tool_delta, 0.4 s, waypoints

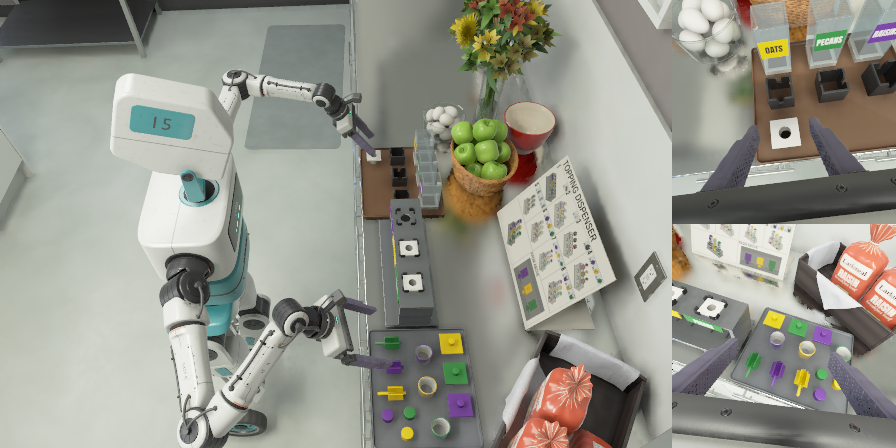R 53 1138 542, 71 69 15, 21 0 -98, 128. L 69 1272 1330, 57 82 1, 1 0 -100, 70. Base. Camera 2283, -3 79 61, 100 4 0

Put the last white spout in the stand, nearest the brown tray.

R500500500 L481498548500500501500 B500500500
